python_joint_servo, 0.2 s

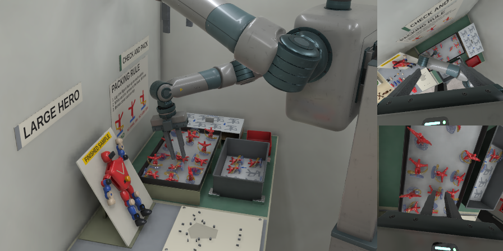R joints 60 9 -81 74 -112 97 128, 567 -12 122, -21 -11 -97, -87 -44 24, 29. L joints 111 0 -89 66 -71 99 -112, 629 -90 585, 0 0 -100, 0 -100 0, 128. Torso joints 912. Base. Camera -278 1175 907, 51 -75 -41, -82 -57 2
right.servo_j([1.045, 0.149, -1.407, 1.290, -1.952, 1.689, 2.226])
right.gripper.move(0.029)
left.servo_j([1.939, -0.005, -1.550, 1.151, -1.242, 1.733, -1.954])
left.gripper.move(0.128)
torso.move(0.912)
base.move(0.000, 0.000, 0.000)

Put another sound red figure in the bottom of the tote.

right.servo_j([1.019, 0.151, -1.422, 1.272, -1.973, 1.656, 2.213])
